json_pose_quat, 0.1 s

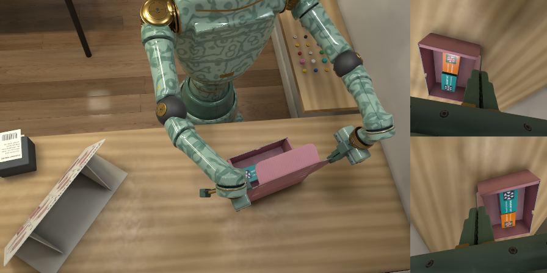R 639 -148 193, -2 28 -96, -100 -5 1, 2. L 617 192 195, 1 -29 -96, 100 7 -1, 2. Base. Camera 859 -406 1243, -38 19 -91, 32 95 7
{"right": {"position": [0.639, -0.148, 0.193], "rotation": [0.094, -0.717, 0.683, 0.106], "gripper": 0.002}, "left": {"position": [0.617, 0.192, 0.195], "rotation": [0.104, 0.673, 0.724, -0.107], "gripper": 0.002}, "base": [0.000, 0.000, 0.000]}

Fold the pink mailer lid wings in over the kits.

{"right": {"position": [0.625, -0.146, 0.194], "rotation": [0.107, -0.621, 0.771, 0.092], "gripper": 0.000}, "left": {"position": [0.603, 0.188, 0.195], "rotation": [0.116, 0.575, 0.805, -0.090], "gripper": 0.000}}
